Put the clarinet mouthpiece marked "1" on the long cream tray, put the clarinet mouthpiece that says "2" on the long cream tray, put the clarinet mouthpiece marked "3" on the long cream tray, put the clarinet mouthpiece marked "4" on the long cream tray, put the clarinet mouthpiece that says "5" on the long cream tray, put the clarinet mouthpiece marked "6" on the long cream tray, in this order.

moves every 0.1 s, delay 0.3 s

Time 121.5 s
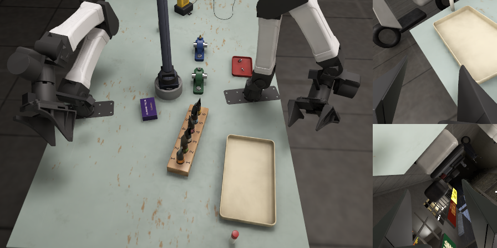C554 R423665348515549414577440479075 L586667368465542417432550554075

hold
L495499501500501499500
L486498503500502498500
L474496506499506493500
L463496508497512485500
L459495509495518477500
L461495509493521472500
L463495510493522470500
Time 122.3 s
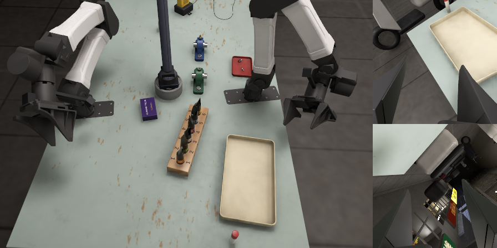C554 R423665348515549414577440479075 L580666369463543418437554556075

L463496511493523470500
L464496511493523470500
L465496510492523470500
L466496509492523470500
L465496509493523470465
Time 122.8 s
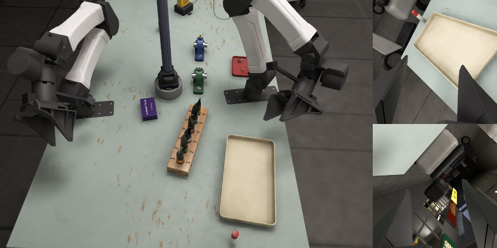C554 R423665348515549414577440479075 L564663372458552425483577562075

L465495509493523469500
L464494510492523469500
L464495510492523470500
L463496509493523471500
L464496509493524471500
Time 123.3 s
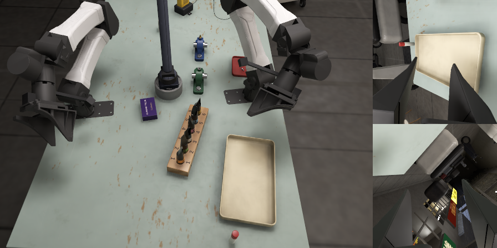C554 R423665348515549414577440479075 L549662375460563433538578550041

L464494510492524471500
L465493511492524470500
L466494510492524469500
L465495510492525469500
L464494509492525469500
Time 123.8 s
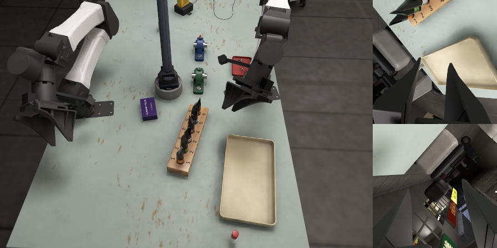C554 R423665348515549414577440479075 L533660379468573439580555524040

L462497508493523471500
L459498506493521474500
L462502503494516480500
L470505499496510488500
L482507497
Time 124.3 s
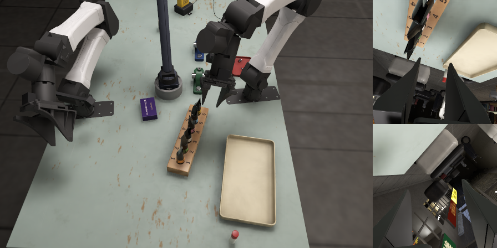C554 R423665348515549414577440479075 L518658382481578441598515488040

L490504497
hold
hold
L497500498
L494505495498500500500
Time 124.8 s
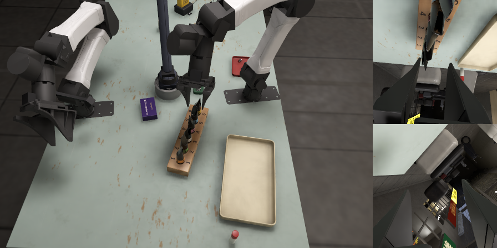C554 R423665348515549414577440479075 L508660382485578440597500476040

L491511492496500500500
L492519486495500501500
L494526481495500501500
L494530478496500501500
L494532476
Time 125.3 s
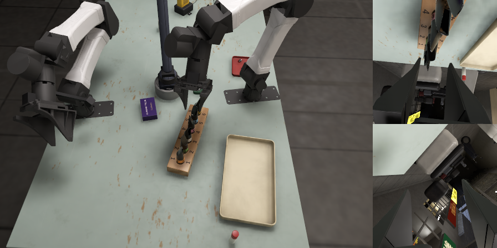C554 R423665348515549414577440479075 L506662380485577438597500477040

L494530477
L495526478
L497521483
L499516488
L500511494
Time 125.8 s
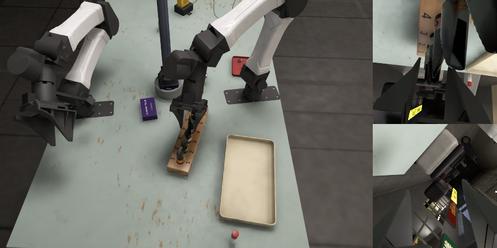C554 R423665348515549414577440479075 L503675370484574434597501477040

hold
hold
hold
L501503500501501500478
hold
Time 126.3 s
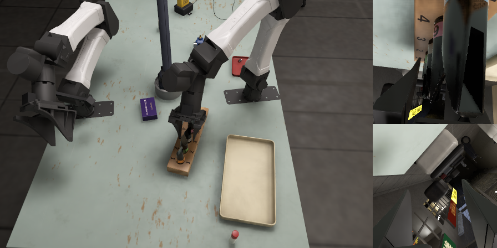C554 R423665348515549414577440479075 L503679367484573434597501477040

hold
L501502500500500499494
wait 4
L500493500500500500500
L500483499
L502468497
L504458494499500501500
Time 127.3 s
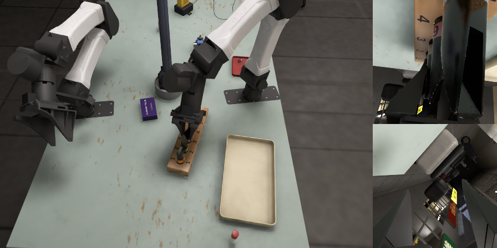C554 R423665348515549414577440479075 L502679367483574435597501476021

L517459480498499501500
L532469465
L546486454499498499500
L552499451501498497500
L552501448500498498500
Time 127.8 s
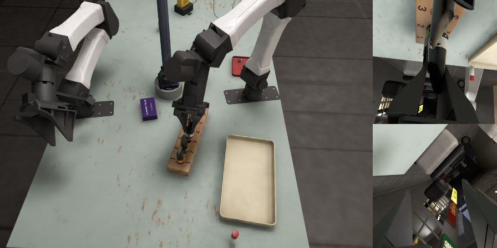C554 R423665348515549414577440479075 L506666363483573434597501477019

L552500445499498499508
L552499445
L552500447499499499500
L554501448499498499500
L553503449
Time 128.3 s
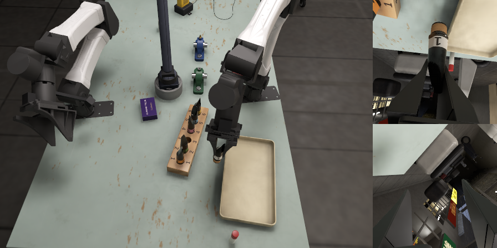C554 R423665348515549414577440479075 L528666342487574434598498479019

L548508453500498499500
L541513460
L528518474
L517520486501499499500
L508513493
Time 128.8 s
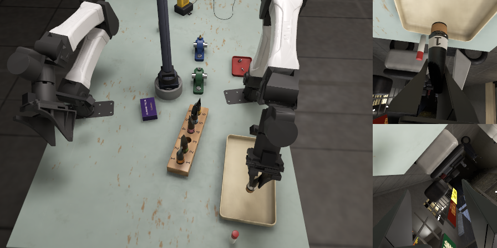C554 R423665348515549414577440479075 L549668321490574433598497481019

L503507496
hold
hold
L500508500501500499500
L499513500501500497500
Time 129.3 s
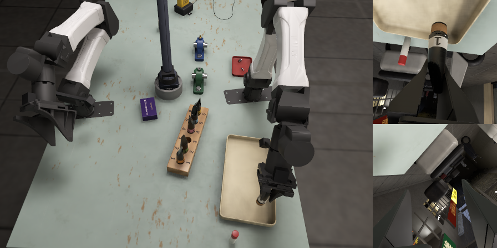C554 R423665348515549414577440479075 L555673316491574434598496482019

L501516500501500496500
L500516499501500496500
L499513499
L498510499
L499506499
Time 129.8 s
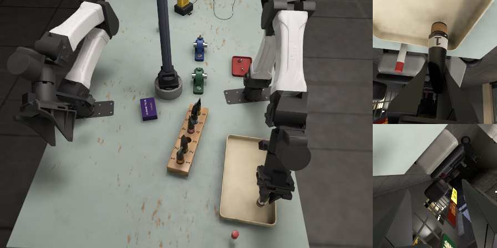C554 R423665348515549414577440479075 L555677317494576435598493482019

L499504499500500499520
hold
hold
hold
hold
